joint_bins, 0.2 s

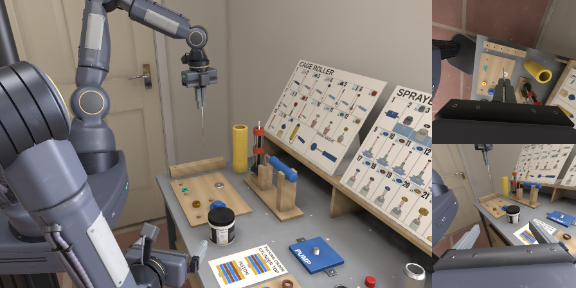R joints 44 43 -4 116 53 69 12, 348 -215 954, 25 93 -26, 97 -26 0, 110. L joints 27 9 19 106 -25 64 -59, 392 325 1087, 0 0 -100, 88 48 0, 2. Torso joints 590. Base. Camera 441 -776 1424, 0 92 -40, 100 -1 -3

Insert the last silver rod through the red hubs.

128 128 128 128 128 128 128 255 126 143 146 98 122 151 140 0 128 128 128 128
